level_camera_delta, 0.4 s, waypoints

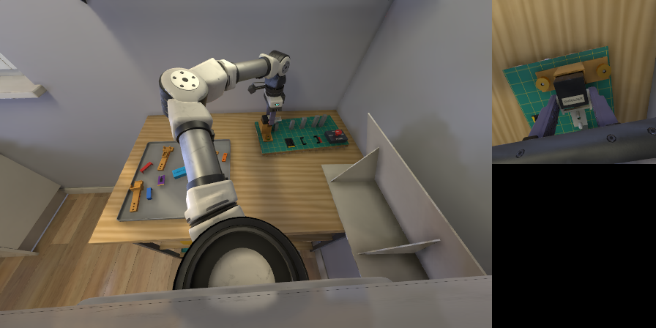R 106 473 589, 0 100 0, -15 0 99, 44. Base. Head -3 54. Camera 570, 0 81 58, 100 0 0

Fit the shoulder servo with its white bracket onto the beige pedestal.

R500508500500500500490 B500500500 E498497
